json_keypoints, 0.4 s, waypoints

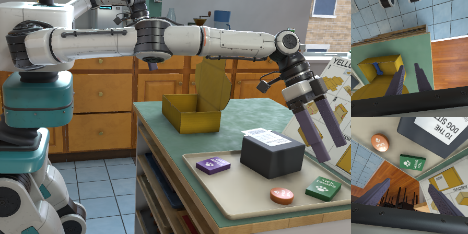R 722 -519 114, 37 -46 -81, 78 63 0, 114. L 423 176 155, 25 -23 -94, -1 97 -24, 30. Base. Camera 187 -1207 433, 22 92 -32, 97 -22 6
{"right": {"points": [678.6, -463.9, 211.6, 670.5, -560.7, 114.5, 774.3, -476.6, 114.0]}, "left": {"points": [392.9, 203.8, 267.5, 422.9, 200.1, 148.7, 423.5, 151.8, 160.8]}, "base": [0.0, 0.0, 0.000]}

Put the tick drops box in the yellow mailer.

{"right": {"points": [678.1, -463.8, 119.6, 671.1, -561.0, 22.8, 774.2, -476.0, 22.2]}, "left": {"points": [393.0, 203.8, 267.4, 423.0, 200.0, 148.6, 423.5, 151.7, 160.8]}}
